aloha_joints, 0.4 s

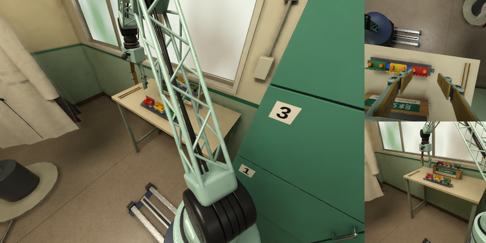R joints 26 39 81 0 59 -116, 820 -385 199, 1 0 -100, 100 0 1, 88. Torso joints 80. Base. Camera 30 145 665, 45 -58 -68, -79 -61 0
[0.455, 0.685, 1.409, 0.003, 1.036, -2.024, 0.50, 0.080, 0.000, 0.000, 0.000]

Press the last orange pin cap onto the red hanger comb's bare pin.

[0.447, 0.679, 1.387, -0.002, 1.076, -2.013, 0.57, 0.080, 0.000, 0.000, 0.000]
